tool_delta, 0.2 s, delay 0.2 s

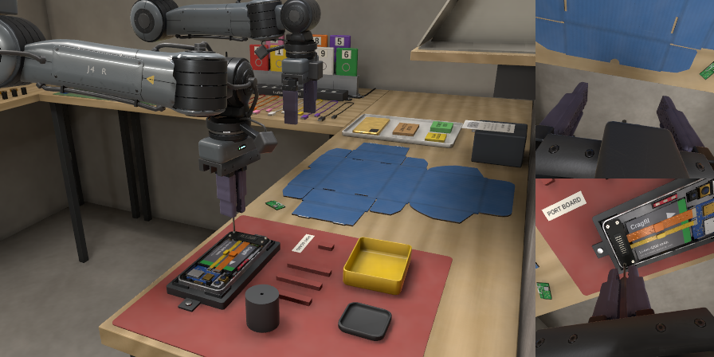R -67 354 763, -1 100 0, -61 0 -79, 12. L 66 286 1101, 0 100 0, -45 0 -89, 94. Base. Camera 426, -1 37 93, 100 2 0

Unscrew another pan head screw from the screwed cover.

R500501502500501453488 L500500500
